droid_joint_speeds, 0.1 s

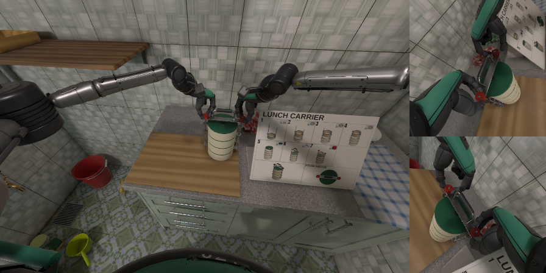R joints 109 33 -121 90 -95 38 -145, 567 -73 1143, 0 0 -100, 88 48 0, 29, tips 15 25 124, 24 69 125, 7 69 125, -10 40 65, -22 39 60. L joints 83 39 -86 85 83 -52 4, 567 77 1142, -1 -1 -100, -73 68 0, 18, tips 15 -30 124, 24 -62 126, 6 -64 125, -11 -43 56, -22 -42 51. Torso joints 443. Base. Head 8 45. Camera 82 11 1505, 70 10 -71, 14 -99 0

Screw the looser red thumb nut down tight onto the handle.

[-0.15, 0.11, 0.18, -0.08, 0.36, -0.06, -0.91, 0.70, 0.000, 0.000, 0.000, 0.000, 0.000, 0.000, 0.000, 0.000, 0.000, 0.000, 0.000, 0.000, 0.000, 0.000, 0.000, 0.00, 0.00, 0.00, 0.01, 0.00, 0.00, 0.01, 0.97, 0.000, -0.010, 0.000, 0.000, 0.000, 0.000, 0.000, 0.000, 0.000, 0.000, 0.000, 0.000, 0.000, 0.000, 0.000, 0.000, 0.000, 0.000, 0.00, 0.00, 0.00]
